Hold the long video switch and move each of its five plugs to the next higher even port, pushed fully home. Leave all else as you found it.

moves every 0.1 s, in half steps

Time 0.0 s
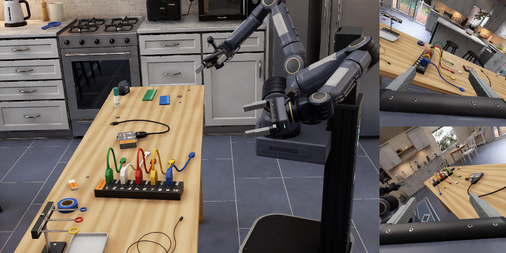C522 R510649788459511409420543541110e589587832 L535646613403522513504465594110e639608662

hold
B499501500
B497505498
B494511496
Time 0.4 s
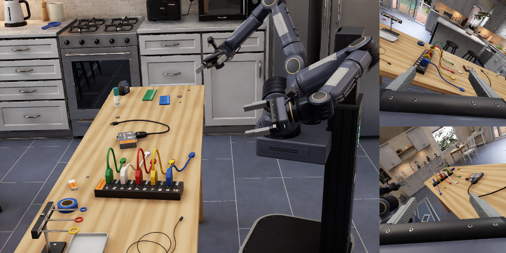C522 R511649787459511410420543542110e589587832 L534645612403522513505465594110e639608661

B490517494
B487523493
B484528491
B481534489
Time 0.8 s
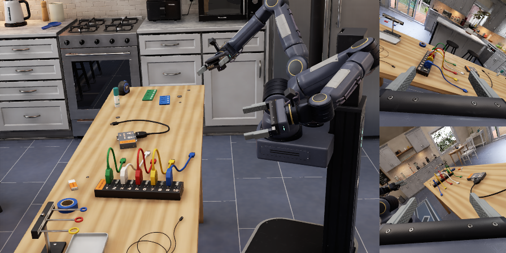C522 R512649782457510410421544543110e592587822 L532644606404523515506466594110e639608651

B478541486
L509514467 B475546485
B473548485
B472550484
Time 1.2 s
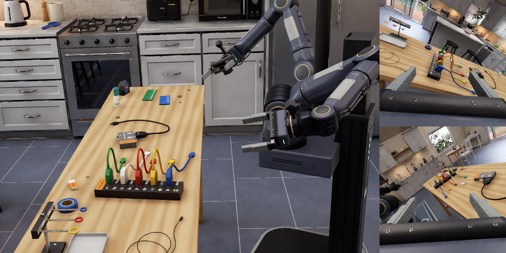C522 R518648760453511412423543547110e600585800 L530645584404522519511465593110e638609626

B470553483
B469556482
B465560483
B464565480
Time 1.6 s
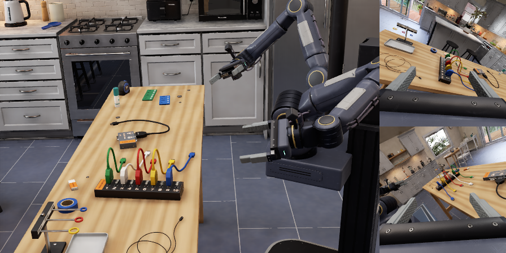C522 R523648738448511415425543551110e604586775 L526645562406522524516465592110e634609596

B465565479
B464567478
B463566477
B463572473
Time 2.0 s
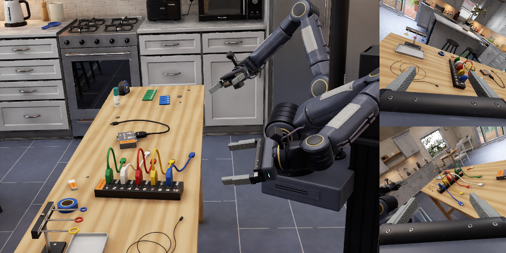C522 R522650716444511418429544555110e610586744 L515646540407523530521465591110e628609564

B462568478
B460567480
R498502501 B463565479
B464564480
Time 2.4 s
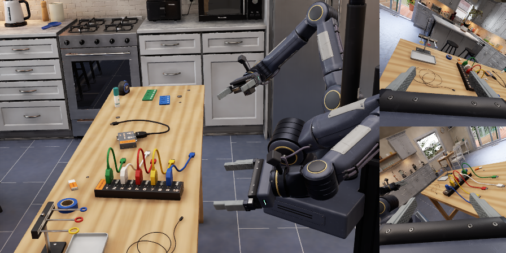C522 R528647687439512422432542560110e615586712 L510646511409522536526464590110e622609534

B465563481
B468559481
B470555481
B471552483
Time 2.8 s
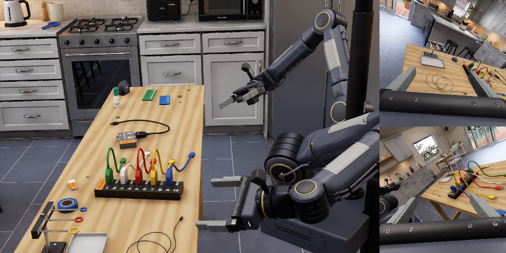C522 R528648662434511426436543563110e616588685 L499645488411522541532465588110e615608506

B473549484
B476544486
B477540486
B480535488
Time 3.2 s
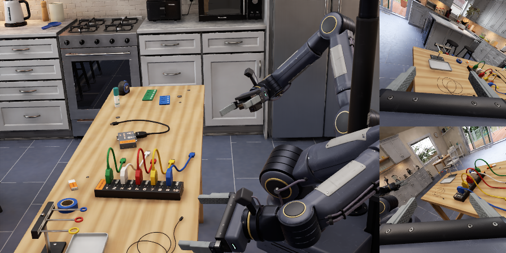C522 R527648646431511428438543566110e616588663 L492645473413522544535465587110e607608484

B483531490
B486525492
B489519494
B492514495
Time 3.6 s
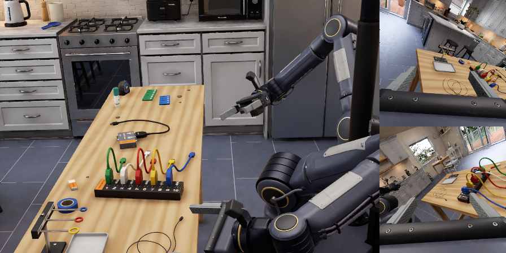C522 R527648635429511430440543567110e616588650 L487645463414522546537465586110e603608472

B495508497
hold
hold
hold
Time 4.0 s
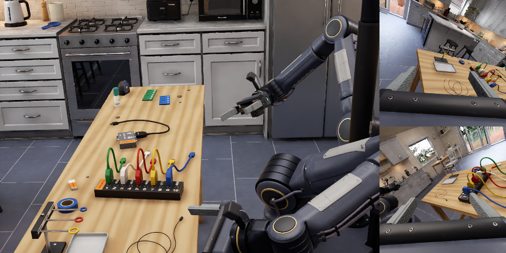C522 R527648634429511430440543568110e616588648 L487645463414522547538465586110e602608470

hold
hold
R491510487503500493460 L490490510493504500460
R480520475505502487460 L477478523483510500460
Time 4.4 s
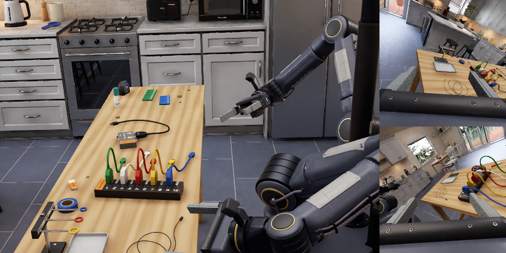C522 R526649634429512430441543568110e616587648 L486644463415523547538466586110e601608470

R467530459510504479460 L460466541476516500460
R462536451511506473460 L452462554470522499500
R461538447514508471460 L447462565468526500460
R465538449515508473460 L447468572468526500460
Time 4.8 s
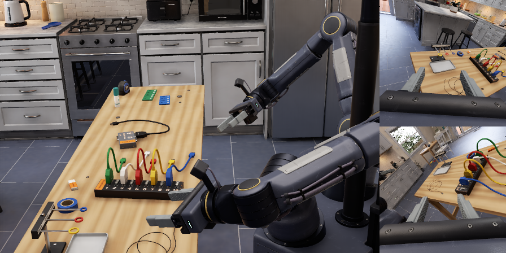C522 R518656623431532435453548574052e612584643 L475636475424535554553485584066e592598470

R471538450516510474460 L449474581470528501460e446460498
R474538455519512475460 L450480590471530500472e441464499
R477538455521514478469 L452488596474530501500
R479536459521514481500 L453496602476532500500
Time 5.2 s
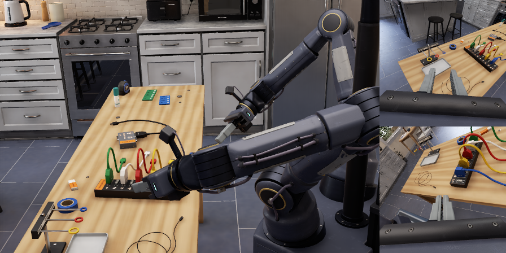C522 R513663615433549445465545583002e608581637 L466632491434546560567500574031e580590470

R482532464522516483500 L458504606477532499500
R484530470524518486500 L464512607478532500500
R485526471525520490500 L470520612480534499500
R486522476525520495500 L476526613484534498500e416472511
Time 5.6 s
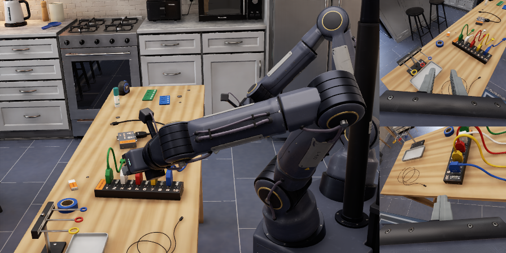C522 R509669607432565465482531593000e604578631 L457635517452558566584510553031e563583472

R486516480523520499500 L482530612486532497500e418476517
R490514482523520501500 L489536609488532496500
R492514484522520504500 L495540607489532498500
R490510490522518507500 L500540599492528498500
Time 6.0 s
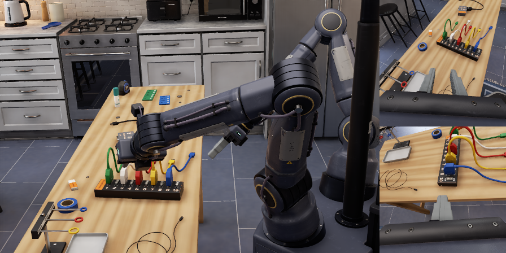C522 R506671604428568486495516599000e603581636 L455642539469564570594512531031e545577478

R488500489521518513500 L507544599493526497500
R484494487521518517500 L511550601494528495500
R483492485519516521500 L518554601495528493500
R480490485517516525500 L523558605498528494500
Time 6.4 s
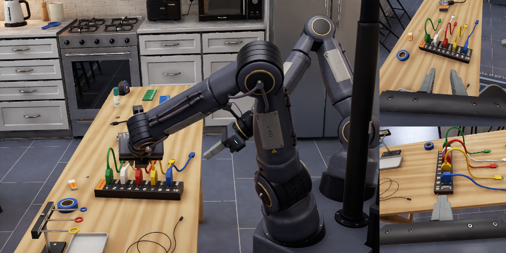C522 R502669601420560504506502600000e595586641 L457652560486568572599509512031e531572494

R478492481514514527500 L529560603498526494500
R477496480510512529500 L533562598498524494500
R470510474507508532500 L537564593500522493500
R468528471504506531500 L542566590500520493500
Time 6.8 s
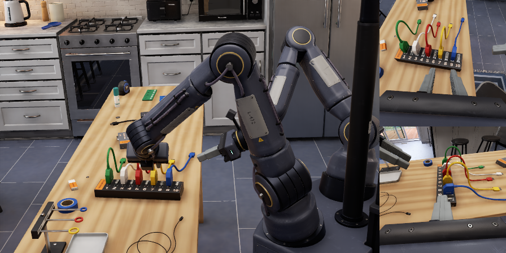C522 R496670596410541514514498599000e580594641 L464665580501569572600504495031e519572518

R471548471501502526500 L540568584501518494500
R480560477500500517500 L537564572501512494500
R489558483498498511500 L532554554499506496500
R495548489 L524542539499504498500e488512542
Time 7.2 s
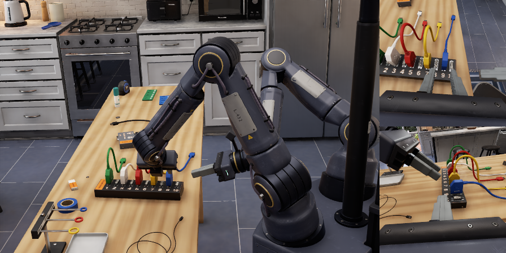C522 R492680592406532513514500599000e563611641 L470676593509569571599500487031e511576533

R499528496 L515526521
L507512510500500500500
R503504501
L502500499
hold
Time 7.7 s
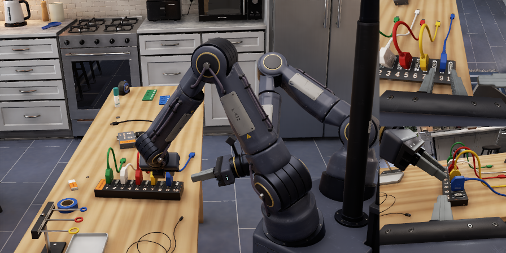C522 R492683592406531513514500599000e560614641 L472679596510570571599500487031e510577536

hold
hold
R504502499 L504502499
hold
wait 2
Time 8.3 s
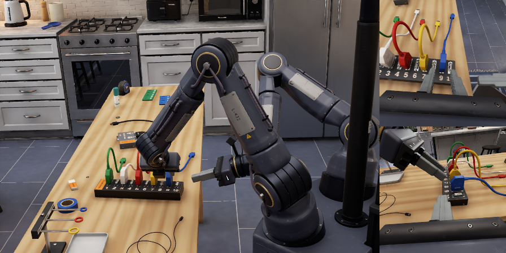C522 R492683592406531513514500599000e560614641 L472679596510570571599500487031e510577536

R483512507 L505520521500502500500
R466522514 L506538544
R457526519 L507548553500502500500
R460524515498502501500 L509542545
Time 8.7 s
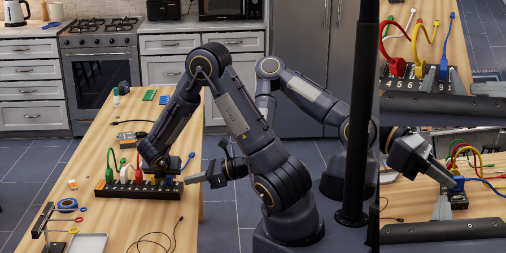C522 R486687594406531513514500599000e559618642 L473685603511570571599500485031e507581543

R462528509 L509532530
R467532505500500500500 L506524523
R481530504 L503516515
R494526502 L504510509
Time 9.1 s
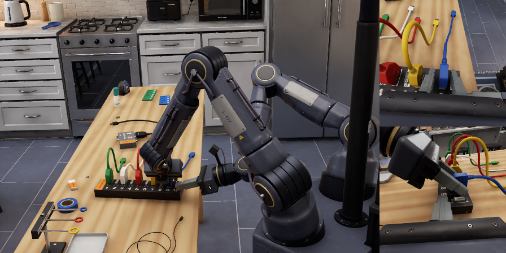C522 R479693596406531514514500599000e556623641 L473691609511569571599500485031e504585548

R502524499
R502522499
R503524501
L500502500500500500470
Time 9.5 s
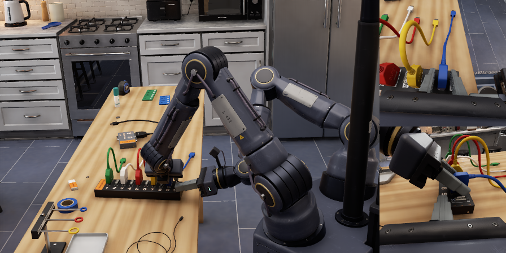C522 R478693595405528514514500599000e555626642 L474691609511569571599500485031e504585548

hold
hold
hold
hold
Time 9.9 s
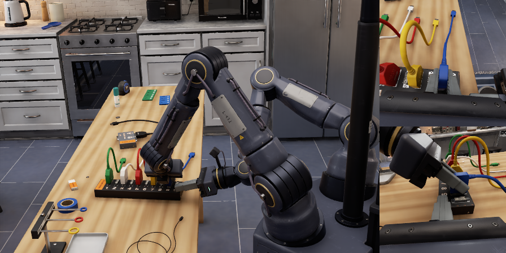C522 R478693596405527514514500599000e555626642 L474691609511569571599500485015e504585548

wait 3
L502494499
L501486497
L502478499
L503474501
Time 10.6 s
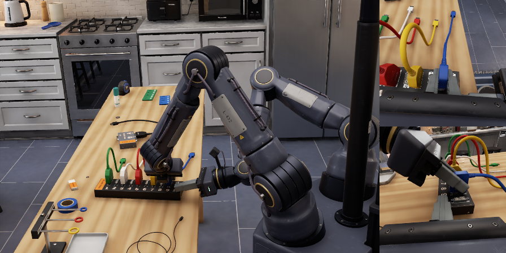C522 R478693596405527514514500599000e555626642 L474689609511570571599500485015e505584548

L502484499
hold
L500502500
hold
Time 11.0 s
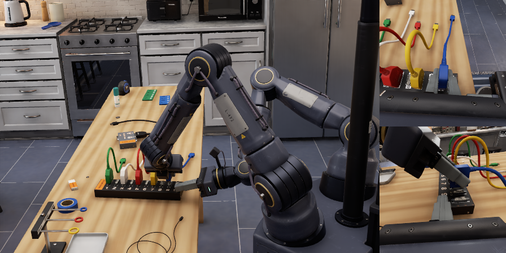C522 R478693596405527514514500599000e555626642 L474687609511569571599500485015e506583546

L504502499
L513502498
L524502496
L528502495
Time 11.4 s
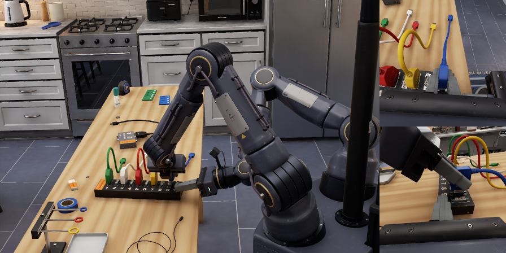C522 R478693596405527514514500599000e555626642 L477687609511569571599500485015e507582546

L527504496
L519508496
L511512498
L504516499
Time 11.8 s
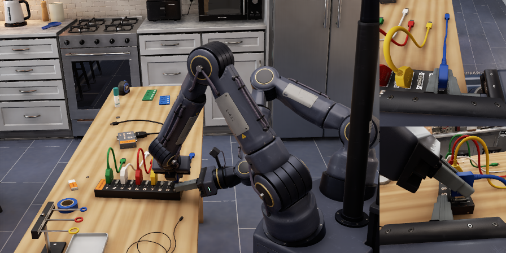C522 R478693596405527514514500599000e555626642 L480688608511569571599500485015e507581545

L503520501
L501524502
L502528503e494510516
L502526503
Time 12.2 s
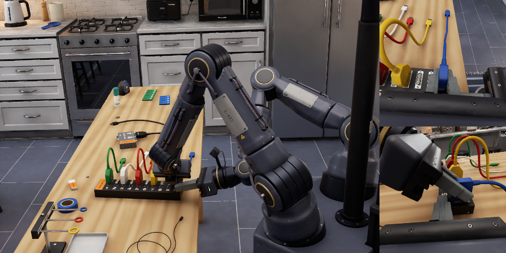C522 R478693595405527514514500599000e555626642 L480691608511569571599500485015e506583547

hold
hold
L501510502
L502504499498500501516
L502502499
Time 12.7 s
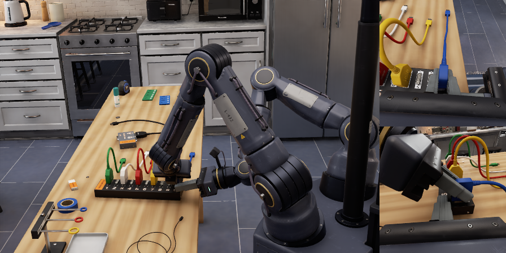C522 R478693596405527514514500599000e555626642 L480691608510569571599500485014e506583547

hold
hold
hold
hold
L501500497
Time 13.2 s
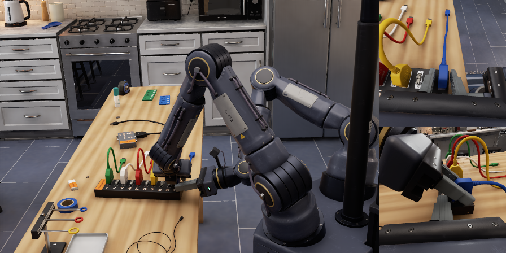C522 R478693596405527514514500599000e555626642 L480691608510570571599500485031e506583547

L498488487
L498476475502500499500
R507524500 L495468465
L491468462
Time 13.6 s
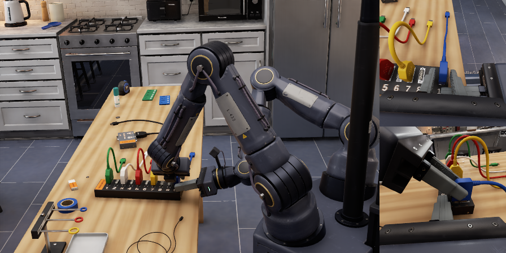C522 R478693596405527514514500599000e555626642 L479687605510569572599500485031e508580542

L479474473
L464482486
L446492498502500499500
L434500506
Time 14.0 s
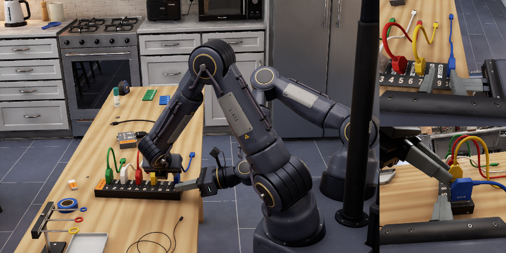C522 R478693596405527514514500599000e555626642 L472682600511569572599500485031e507580540

L437506511
L449506510
L470504509
L485504506
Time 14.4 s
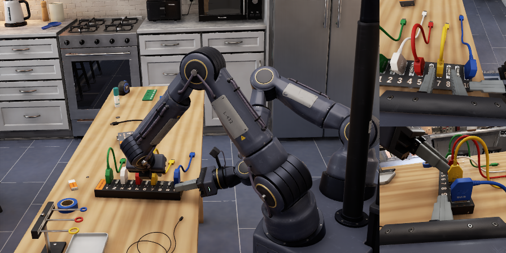C522 R478693596405527514514500599000e555626642 L462683602511569572599499485031e502584544

L495504503
hold
hold
L503518515
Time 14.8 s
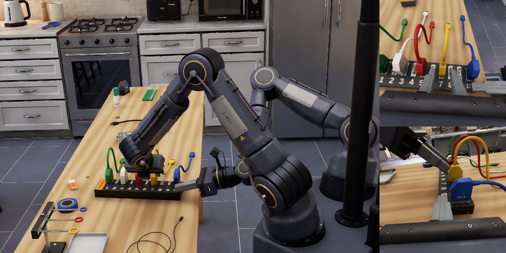C522 R478693596405527514514500599000e555626642 L460683603511568572599500485031e502585544

L504532531499500503500e497514528
L506538537
L505530533
L503522522
